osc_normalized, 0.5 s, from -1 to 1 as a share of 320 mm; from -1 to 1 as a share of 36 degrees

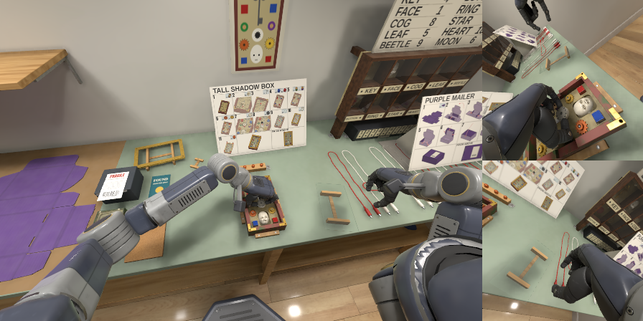R 341 -450 142, 0 0 -100, 98 -20 0, 24, tips 15 19 124, 15 74 125, 7 43 74, -10 40 66, -21 39 59. L 426 -139 33, 0 -2 -100, 0 100 -2, 14, tips 18 -27 106, 18 -66 108, 6 -45 64, -10 -42 58, -22 -41 52. Base. Camera 111 -15 619, 67 -11 -74, -17 -99 0

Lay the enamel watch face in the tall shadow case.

[0.000, 0.000, 0.000, 0.000, 0.000, 0.000, 0.50, 0.000, 0.000, 0.000, 0.000, 0.000, 0.000, 0.000, 0.000, 0.000, 0.000, 0.000, 0.000, 0.000, 0.000, 0.000, 0.001, 0.001, -0.033, 0.009, -0.022, -0.014, 1.00, 0.000, 0.000, 0.000, 0.000, 0.000, 0.000, 0.000, 0.000, 0.000, 0.000, 0.000, 0.000, 0.000, 0.000, 0.000, 0.000, 0.000, 0.000]
